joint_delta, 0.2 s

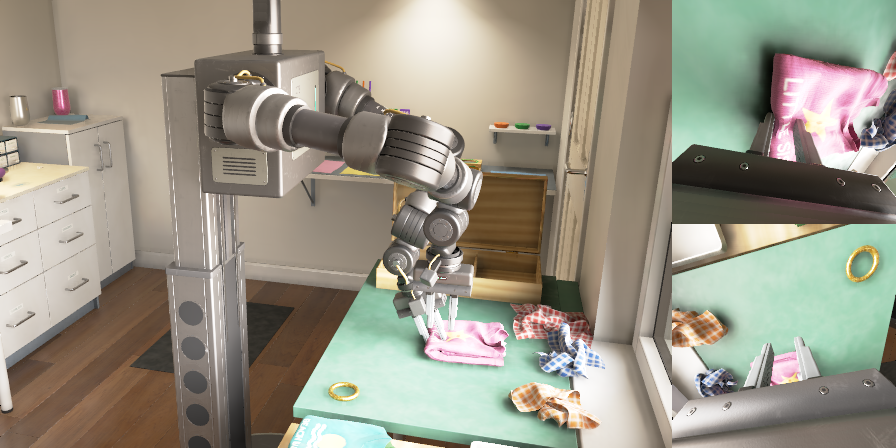R joints 88 28 -115 109 -63 -9 80, 458 -186 152, 0 6 -100, -100 3 0, 30. L joints 69 -6 -125 89 -60 -44 96, 436 5 21, 41 -1 -91, 91 -2 41, 27. Torso joints 806. Base. Camera 527 -1405 742, -22 93 -31, 97 23 1

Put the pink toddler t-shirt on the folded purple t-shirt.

R499500500498501500498500 L485500504497491458501497 B500500500
